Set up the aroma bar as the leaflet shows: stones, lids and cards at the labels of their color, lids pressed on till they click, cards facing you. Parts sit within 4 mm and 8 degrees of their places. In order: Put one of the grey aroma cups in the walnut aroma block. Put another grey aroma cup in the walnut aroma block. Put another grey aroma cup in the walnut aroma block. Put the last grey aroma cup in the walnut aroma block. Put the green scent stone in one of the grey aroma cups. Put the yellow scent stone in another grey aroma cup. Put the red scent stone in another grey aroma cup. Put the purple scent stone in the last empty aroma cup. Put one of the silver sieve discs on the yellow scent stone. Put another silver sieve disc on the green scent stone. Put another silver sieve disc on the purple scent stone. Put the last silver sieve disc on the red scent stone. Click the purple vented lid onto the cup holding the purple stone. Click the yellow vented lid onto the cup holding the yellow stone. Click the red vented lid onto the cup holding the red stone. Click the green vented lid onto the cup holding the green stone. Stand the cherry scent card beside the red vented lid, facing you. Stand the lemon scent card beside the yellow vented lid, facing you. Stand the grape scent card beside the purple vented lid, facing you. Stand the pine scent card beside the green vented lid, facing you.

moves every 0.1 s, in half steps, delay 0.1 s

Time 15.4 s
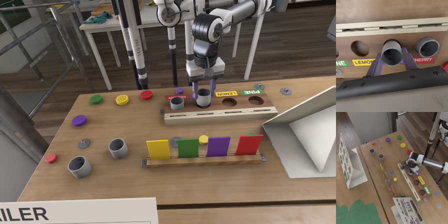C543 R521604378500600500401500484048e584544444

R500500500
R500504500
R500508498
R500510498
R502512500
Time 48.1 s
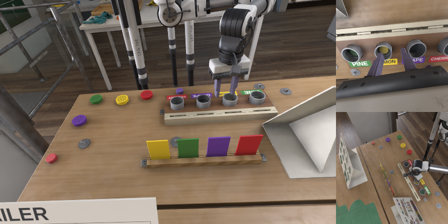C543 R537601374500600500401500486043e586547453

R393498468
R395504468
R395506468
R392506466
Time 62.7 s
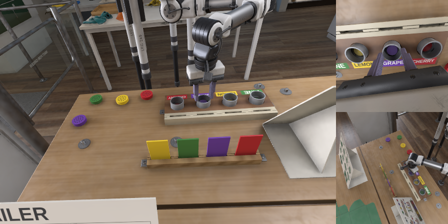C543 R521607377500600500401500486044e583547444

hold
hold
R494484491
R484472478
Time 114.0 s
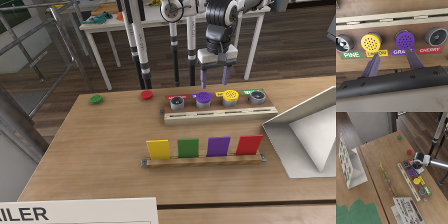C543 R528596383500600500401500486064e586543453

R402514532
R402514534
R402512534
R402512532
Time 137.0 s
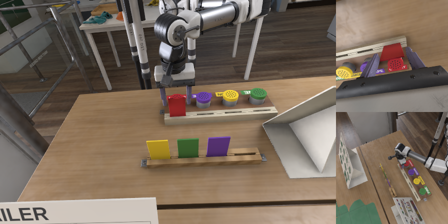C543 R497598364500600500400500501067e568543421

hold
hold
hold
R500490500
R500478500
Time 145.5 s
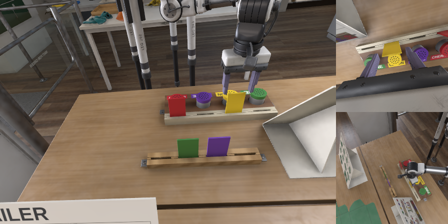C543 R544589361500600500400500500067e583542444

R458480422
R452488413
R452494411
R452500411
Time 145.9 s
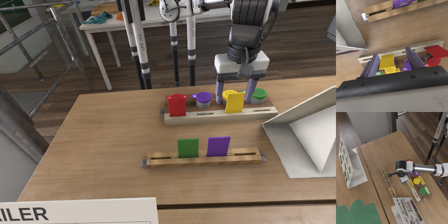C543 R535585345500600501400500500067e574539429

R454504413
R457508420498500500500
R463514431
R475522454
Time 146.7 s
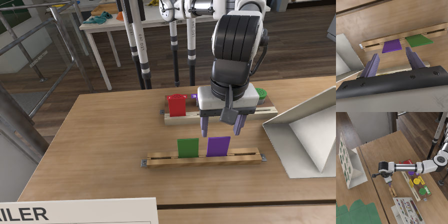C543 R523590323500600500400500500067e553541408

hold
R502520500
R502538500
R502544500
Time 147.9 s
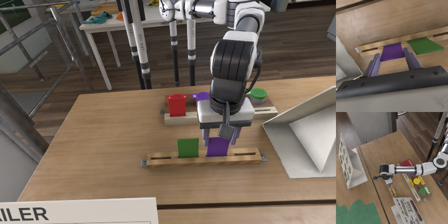C543 R523599322500600500400500500056e554546408

hold
R500488500
R500476502
R500462500
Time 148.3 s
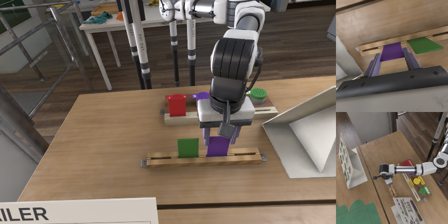C543 R523598322500600500400500500055e554546408

R501456504
R500456522
R498462547
R498470578
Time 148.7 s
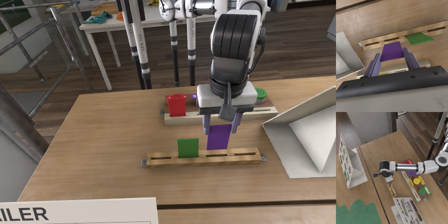C543 R523589326500600500400500500055e555541409

R498480602
R496492614e570502571
R496498613
R496508602
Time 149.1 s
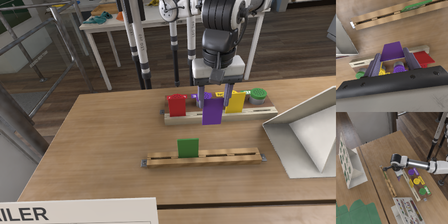C543 R522586347500600499400500500055e568539422

R497516588
R498526559
R497528529
R498520511
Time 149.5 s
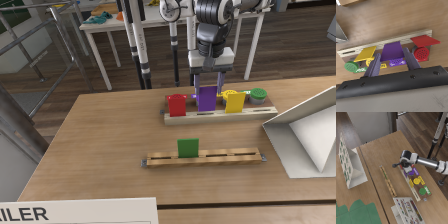C543 R522589363500600500400500500055e577541434

hold
hold
hold
R500504498
R498508498
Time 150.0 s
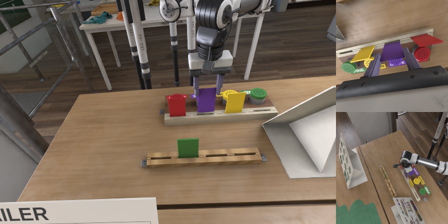C543 R521591364500600500400500500055e578542435

R498510500
R500510500
R500510500
R500512500
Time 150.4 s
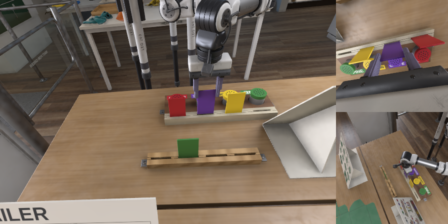C543 R521593364500600500400500500055e578543434

R500512500
R500510500
R500510500
R500512500
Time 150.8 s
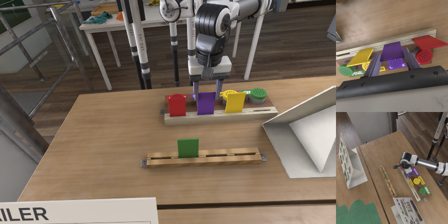C543 R521595364500600500400500500055e578544434

R500512500
R500510500
R500508500500500500512
R500506500
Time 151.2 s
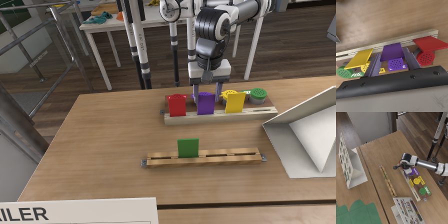C543 R521598364500600500400500500055e578545434

hold
hold
hold
hold
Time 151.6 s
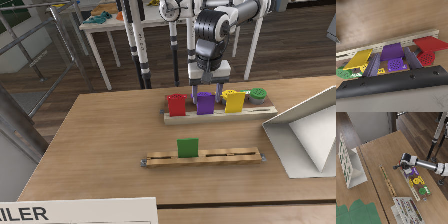C543 R521599364500600500400500500067e578545434

hold
hold
hold
hold
R500490500
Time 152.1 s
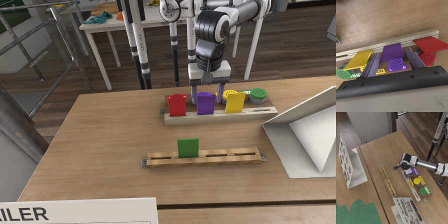C543 R521599364500600500400500500067e578546434

R500478500
R500466500
R497460496
R493460485
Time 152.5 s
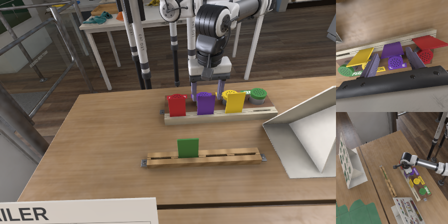C543 R521594364500600500400500500067e578543435

R486464468
R474474444
R466482423
R462490411
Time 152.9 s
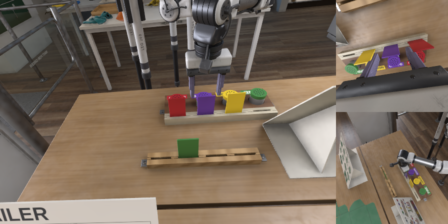C543 R518587357500600500400500500067e573539428

R461494409
R460498412
R460502414
R466508421
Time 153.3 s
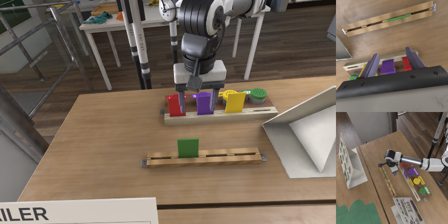C543 R510585338500600501400500500067e559538413

R472514434
R482522455
R490524475
R496516491
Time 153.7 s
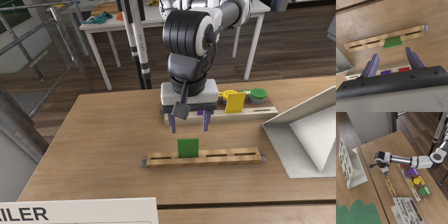C543 R503588324500600501400500500067e546540403

R500506498
hold
hold
R500520498
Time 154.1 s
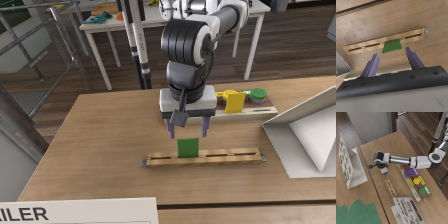C543 R503590323500600500400500500067e545541403

R500540498
R500546498
R500538500500500500473
R500522500
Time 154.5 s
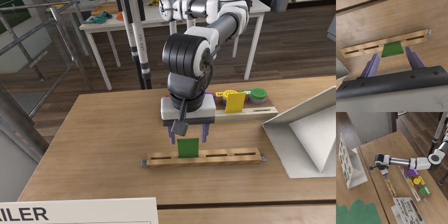C543 R503596323500600500400500500067e546544403

R500510500
hold
hold
hold
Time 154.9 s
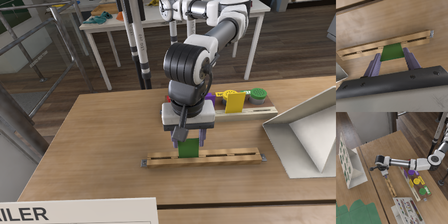C543 R503599323500600500400500500055e546546403

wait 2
R500490500
R500478500
R500464500
R503456504
R519456513
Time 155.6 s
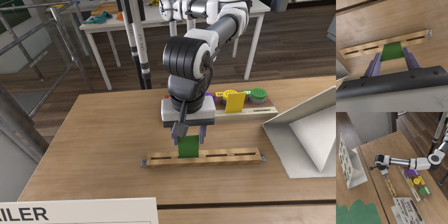C543 R503595323500600500400500501055e546544403

R541462525
R568472539
R588482551
R598492558
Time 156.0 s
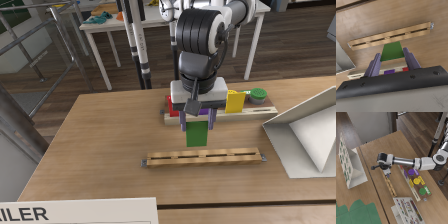C543 R511587328500600500400500501055e553539408

R598496560
R596498560
R596498560
R598498560
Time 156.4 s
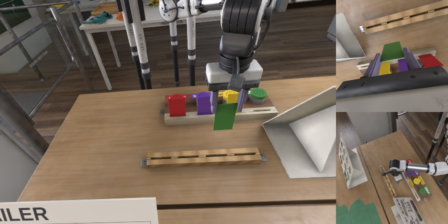C543 R532586340500600500400500500055e569539423

R598498560
R596500558
R593502556
R586508552
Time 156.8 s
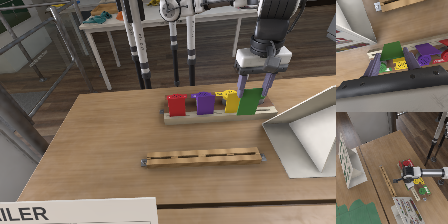C543 R553586353500600500400500500055e580540439

R575516545
R548524530
R523528514
R509520505
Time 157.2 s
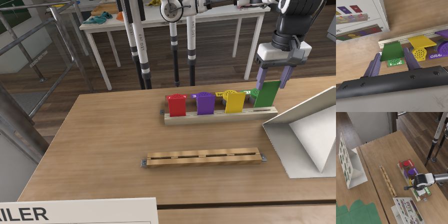C543 R569589362500600500400500501055e586542451

hold
hold
hold
R498500498
R496504501
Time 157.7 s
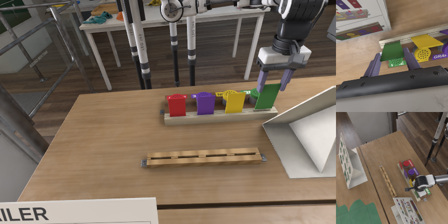C543 R570591363500600500400500500055e586543452

R496508501
R500510500
R500510500
R500510500
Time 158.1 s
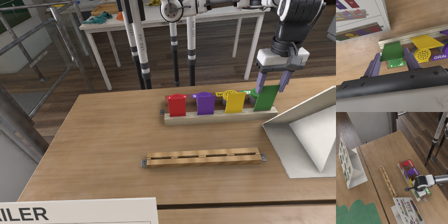C543 R569593363500600500400500500055e586544452

R500510500
R500510500
R500512500
R500512500
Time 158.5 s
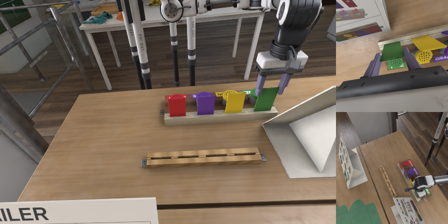C543 R569595363500600500400500500055e586545452

R500512500
R500510500
R500508500500500500512
R500506500
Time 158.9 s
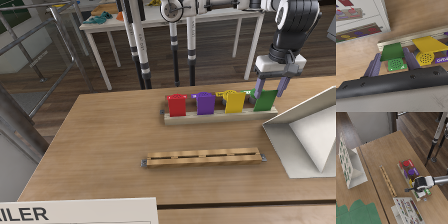C543 R569597363500600500400500501055e586546452

hold
hold
hold
hold
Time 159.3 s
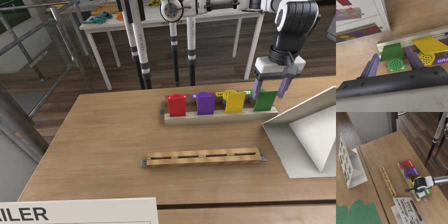C543 R569598363500600500400500501067e586546452

hold
hold
R500488500
R500474500
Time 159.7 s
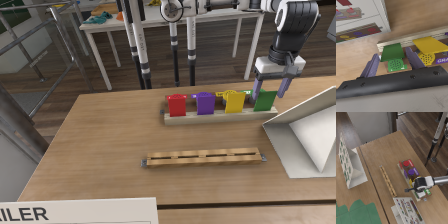C543 R569598363500600500400500501067e586546452

R500456500
R498444502500500500540
R498434513500500500540
R500434524500500500540
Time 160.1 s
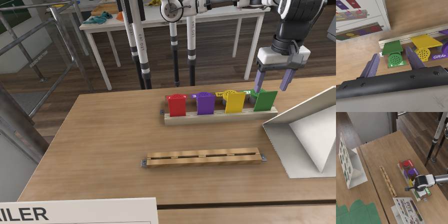C543 R569590363500600500400500500067e586542452

R501444542500500500540
R500458557500500502540
R500474557500500500534
R500486547
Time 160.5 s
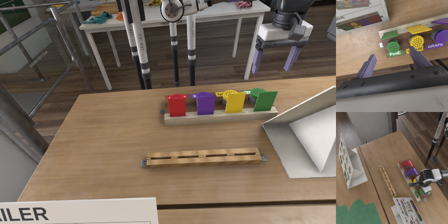C543 R569578371500600500400500500091e587536459

R501494528
hold
R500500500502500502500
hold
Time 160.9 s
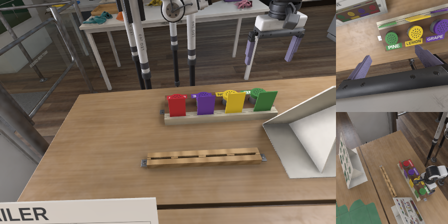C543 R569575378501600500400501500110e588536465

hold
hold
hold
hold
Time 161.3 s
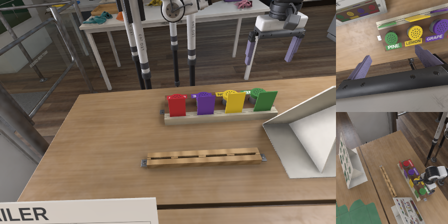C543 R569576378500600501400500500110e588536465

hold
hold
hold
hold
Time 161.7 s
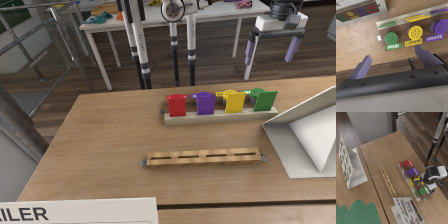C543 R569576378500600501400500500110e588536465

hold
hold
hold
hold
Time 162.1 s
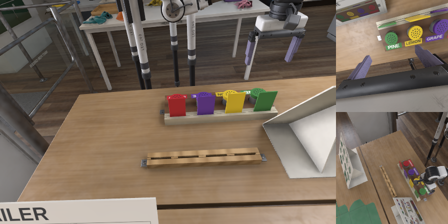C543 R569576378500600501400500500110e588536465

done
